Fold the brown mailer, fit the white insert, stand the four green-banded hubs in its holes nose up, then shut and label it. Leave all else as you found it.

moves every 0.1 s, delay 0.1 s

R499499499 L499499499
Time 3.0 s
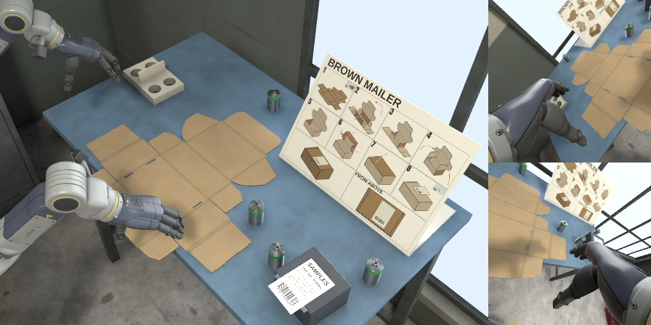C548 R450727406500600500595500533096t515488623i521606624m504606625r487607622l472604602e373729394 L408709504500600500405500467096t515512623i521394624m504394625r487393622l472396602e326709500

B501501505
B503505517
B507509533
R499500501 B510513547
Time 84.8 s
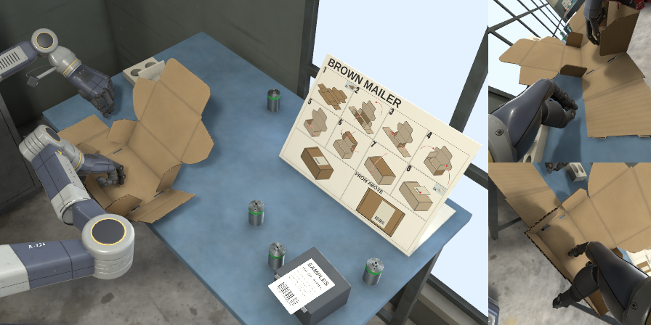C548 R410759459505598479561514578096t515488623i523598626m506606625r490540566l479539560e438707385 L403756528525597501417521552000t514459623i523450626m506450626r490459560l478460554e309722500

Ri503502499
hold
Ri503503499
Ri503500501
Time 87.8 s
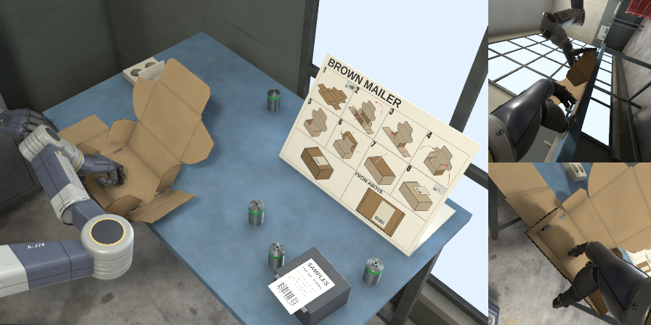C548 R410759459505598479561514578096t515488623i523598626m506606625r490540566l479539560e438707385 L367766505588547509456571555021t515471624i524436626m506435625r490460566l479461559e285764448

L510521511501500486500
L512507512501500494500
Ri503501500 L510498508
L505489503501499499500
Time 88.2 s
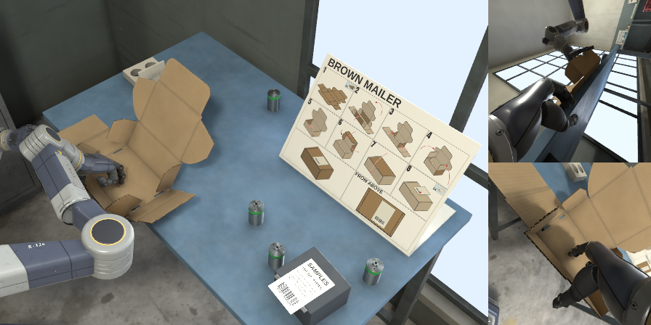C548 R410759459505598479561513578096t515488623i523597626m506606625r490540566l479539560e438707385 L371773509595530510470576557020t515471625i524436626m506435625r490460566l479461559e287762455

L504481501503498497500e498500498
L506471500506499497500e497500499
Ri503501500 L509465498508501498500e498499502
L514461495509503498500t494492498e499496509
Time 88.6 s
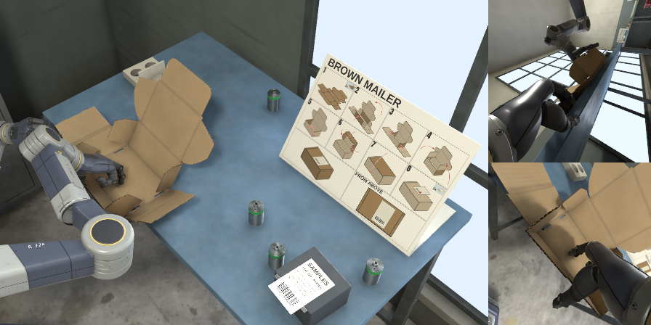C548 R410759459505598479562513578096t515488623i523599626m506606625r490540566l479539560e438707385 L373764510596527513471574561032t524483626i524436626m506436625r490460566l479461559e286762455

R500508497496498502500i503501499 L520459491510506499500t488481498e499492518
R502507495494492500500i504501499 L526460487509510501500t483468498
R504507493492486499500i504501499 L532461484507512503500t475453500m501498501
R506507495492482498500i504498501e503492497 L537477486502511509500t482479496
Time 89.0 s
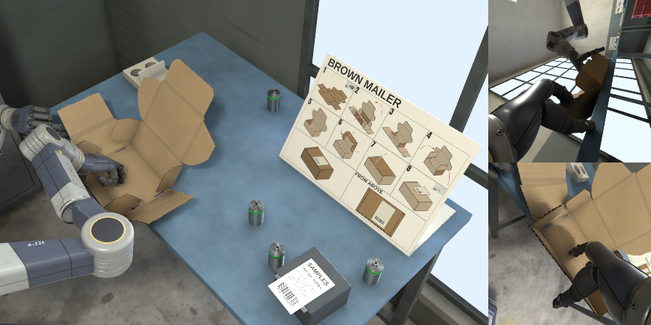C548 R411759459509597477556514582096t515488623i524605624m506606625r490540566l479539560e438706384 L381749506596528506476566571023t523474625i524436626m506436625r490460566l479461559e286758465

R506506496492481498500i503493502 L535486487498509513500t494500500
R504506495493482498500i503490503 L531494486496507516500t498508502
R503506495493482497500i503488503 L526500485496505516500t501508502e508484525
R504506494492482497500i504487504 L519502487498503513500
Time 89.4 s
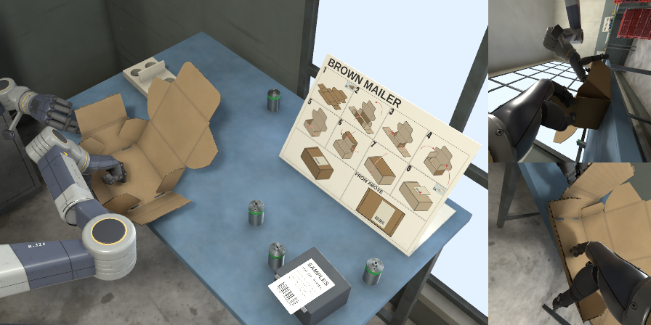C548 R415759458521595475534516592096t516488623i522607624m506606625r490540566l479539560e440702381 L396745499588547492473563572018t514468624i524436626m507435625r490460566l479461559e290750478

R504505495492481497500i504486504 L512503490499502509500m499499500
R505505495492480496500i505485504 L505502494499501504500i500499500
R505506495492481495500t499500500 L500500499500500500500i500498500m499500500
R505506495492482495500i505487503e502493497 L494498503501498495500
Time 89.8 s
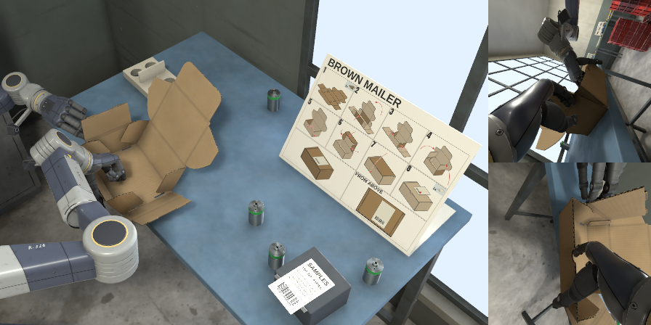C548 R418758459536591478510520597096t516488623i522604625m506606625r490540566l479539560e441700379 L400746496582557488468562572020t515471624i524437625m506434625r490460566l479461559e291748481

R504506495493484496500e502492497 L488496508502497491500i500497500m500501500
R504507495494487497500i506488503 L482496511503497487500
R503507496494490498500 L478498512503496485500i500499500m501500500
Rt499501499i507490502 L478503510503496487500i500501500
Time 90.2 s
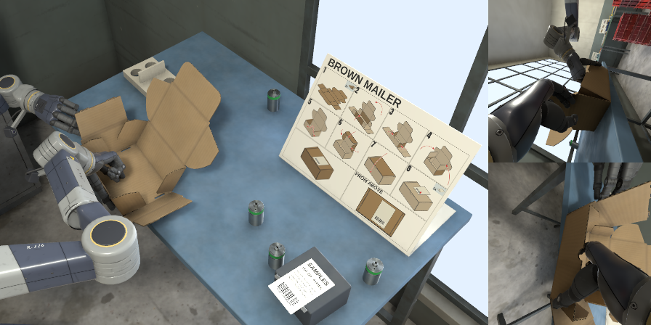C548 R420757459546587484491523597096t516487623i522600626m506606625r490540566l479539560e442698377 L394745500590543494474564573020t515471624i524434625m506436625r490460566l479461559e289753473

R501508495495498499500 L479507507503496490500
Rt497503500i507492502 L480509506503495491500m500499500e494509483
Rt497505502 L481510506502495492500
Rt497506502i507492501 L483512507500494495500
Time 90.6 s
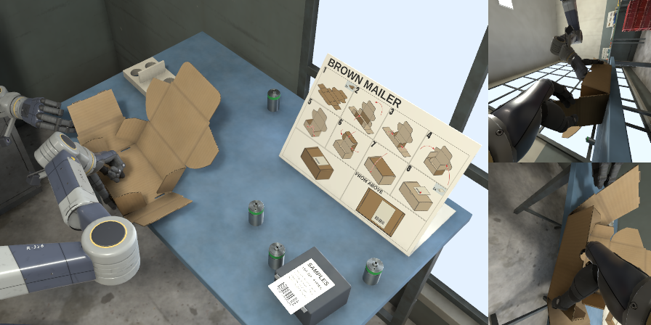C548 R420757459547587484489523597096t517488622i522600626m506606625r490540566l479539560e442698377 L385747504596528502479564574020t515471624i524435625m507435625r490460566l479461559e286758465

Rt496505501i508493501 L484513508498493497500
Rt496504500i508495501 L484513506498493499500
Rt495504500 L483511502498494499500
L480507493498496499500
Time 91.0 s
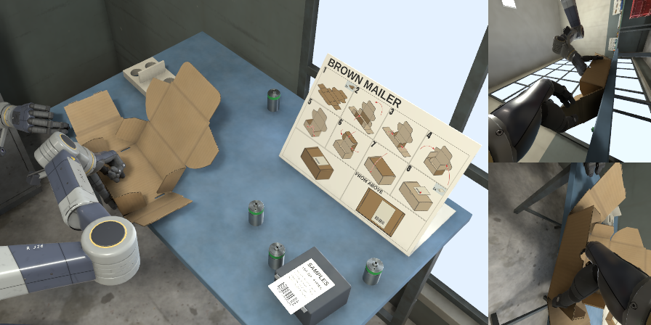C548 R420757459547587484490523597096t517490623i523601626m506606625r490540566l479539560e442698377 L377753508596524511475567570020t515471624i524435625m507435625r490460566l479461559e286761456

L479504486499498500500
Rt495504501i508494501 L482500485
L487499488e500504485
Rt494504501 L494500494
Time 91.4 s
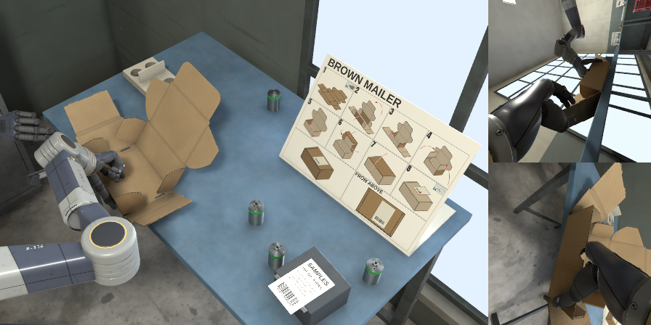C548 R420757459547587484490523597096t517489623i523601626m506606625r490540566l479539560e442698377 L369754503596523514473568568020t515471624i524435625m507435625r490460566l479461559e286764446

hold
Rt494504500
hold
hold
